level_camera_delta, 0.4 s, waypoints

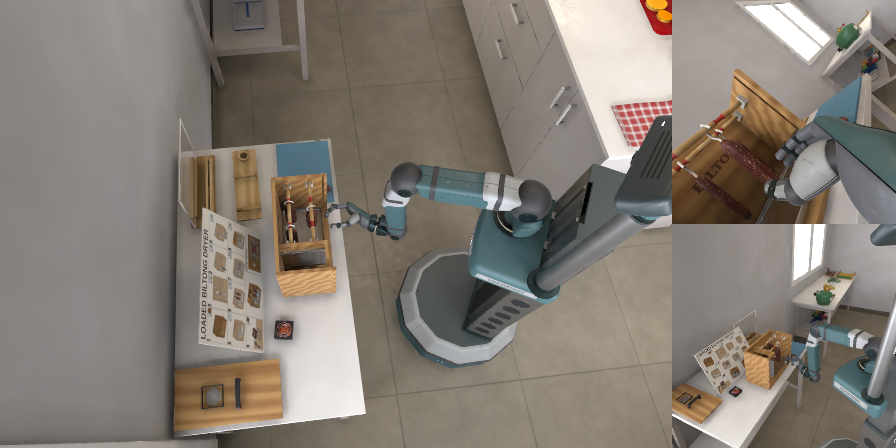R 0 1556 693, -91 -9 -40, -40 0 91, 30, tips 14 24 125, 21 69 126, 4 70 125. Base. Camera 2426, 1 92 40, 100 -1 0

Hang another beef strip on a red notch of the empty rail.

R455498497500498500499t500500500i500500500m500500500 B500500500
